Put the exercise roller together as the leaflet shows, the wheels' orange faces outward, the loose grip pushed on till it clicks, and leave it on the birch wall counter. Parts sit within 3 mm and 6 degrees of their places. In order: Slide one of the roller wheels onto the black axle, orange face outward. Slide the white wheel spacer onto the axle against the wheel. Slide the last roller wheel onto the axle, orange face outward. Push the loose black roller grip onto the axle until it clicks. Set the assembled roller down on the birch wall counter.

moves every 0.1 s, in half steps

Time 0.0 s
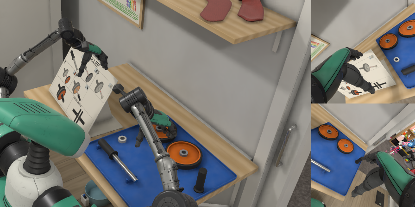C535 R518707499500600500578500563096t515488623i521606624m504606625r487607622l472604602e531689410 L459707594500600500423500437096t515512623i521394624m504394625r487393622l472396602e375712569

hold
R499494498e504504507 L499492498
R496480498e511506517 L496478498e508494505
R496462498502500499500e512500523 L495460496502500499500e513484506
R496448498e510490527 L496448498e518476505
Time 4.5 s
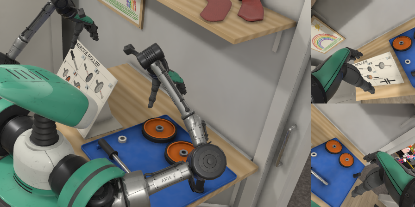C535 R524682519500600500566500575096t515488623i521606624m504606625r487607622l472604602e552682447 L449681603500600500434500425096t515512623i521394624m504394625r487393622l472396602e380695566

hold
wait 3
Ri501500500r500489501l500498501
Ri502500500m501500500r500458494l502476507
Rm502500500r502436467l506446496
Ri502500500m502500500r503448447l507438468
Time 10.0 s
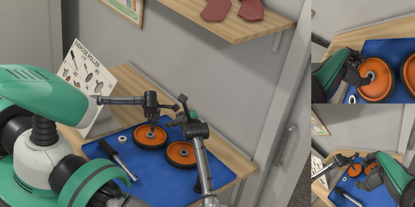C535 R536707523442561555570502572050t515514624i524579625m506579625r490540566l479539560e554711400 L524769592500600500484500401050t515486624i521421625m504421625r488420622l472418609e434722558

L488530481
L496512493500500500500
hold
hold
hold
L500502500
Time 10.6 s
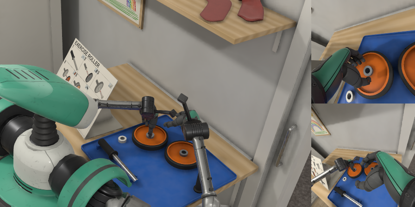C535 R536707523442561555570502572050t515514624i524579625m506579625r490540566l479539560e554711400 L523772589500600500484500401050t515486624i521421625m504421625r488420622l472418609e432725558

L500506500
L500508500
L500508500
L500508500
L500510500
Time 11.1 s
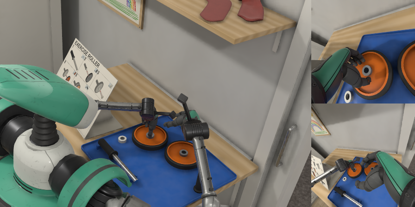C535 R536707523442561555570502572050t515514624i524579625m506579625r490540566l479539560e554711400 L523775589500600500484500401050t515486624i521421625m504421625r488420622l472418609e432726558

L500510500
L500510500
L500510500
L497510500
L497510500
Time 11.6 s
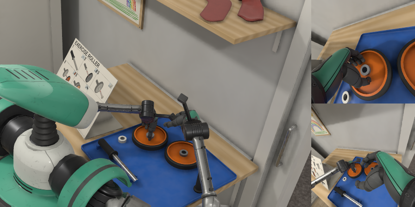C535 R536707523442561555570502572050t515514624i524579625m506579625r490540566l479539560e554711400 L523777589500600500484500401050t515486624i521421625m504421625r488420622l472418609e432727557

L500510500
L500510500499500501500
L500508500
L500500500500500500500
hold
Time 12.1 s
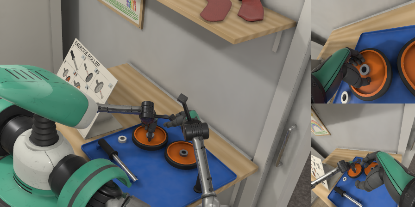C535 R536707522442561555570502572050t515514624i524579625m506579625r490540566l479539560e554711400 L523778589500600500484500401050t515486624i521421625m504421625r488420622l472418609e433727557

L500500500
hold
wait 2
Lt500495500i500505500m500505500r500505500l500504500
Lt500489500i500511500m500511500r500511500l500510500
Lt500488500i500512500m500512500r500512500l500511500
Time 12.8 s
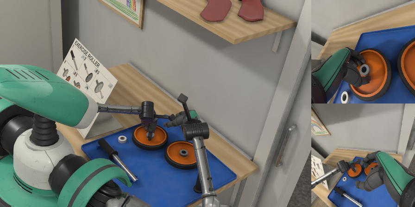C535 R536707523442561555570502572050t515514624i524579625m506579625r490540566l479539560e554711400 L523778589500600500484500401037t515479624i521427626m504428625r488427622l472425609e433727557

Lt500489500i500512500m500512500r500512500l500511500
Lt500496500i500509500m500508500r500508500l500509500
Lt501489497i500505498m500502498r500503500l500504500
Lt502475492i499510496m500504497
Lt503463485i499515494m500507496
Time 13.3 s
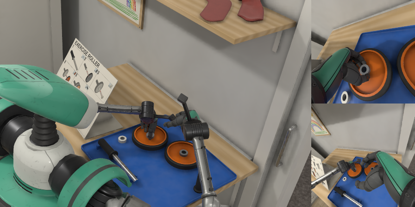C535 R536707523442561555570502572050t515514624i524579625m506579625r490540566l479539560e554711400 L523778589500600500484500401028t516475624i521432625m504431625r488436622l472434609e433727557

Lt503466486i499517494
Lt503467487i499521493m501513496r500503500l500503500
hold
Li499522493m501514495
hold
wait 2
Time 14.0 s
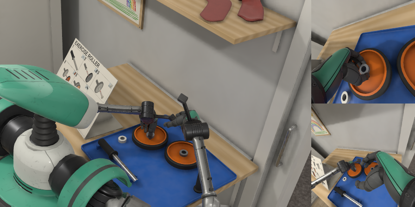C535 R536707523442561555570502572050t515514624i524579625m506579625r490540566l479539560e554711400 L523778589500600500484500401027t516473624i520431625m503431625r488438622l472436609e433727557

hold
L497500500
hold
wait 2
R500500500 L500490500
R500502503503500503500 L500476500497500500500
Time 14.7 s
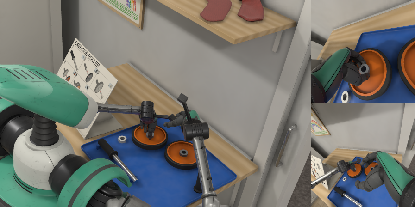C535 R536707523442561555570502572050t515514624i524579625m506579625r490540566l479539560e554711400 L523777589500600500484500401027t516473624i520431625m503431625r488438622l472436609e432727557

R501508504507500507500 L500452497495502497500t502468487
R502514506511502512500 L499436496492502491500
R504520507515502516500 L498420491484502482500
R504526510517502519500 L498414489477500477500
R506532513520502522500 L497416484475502474500e466484519
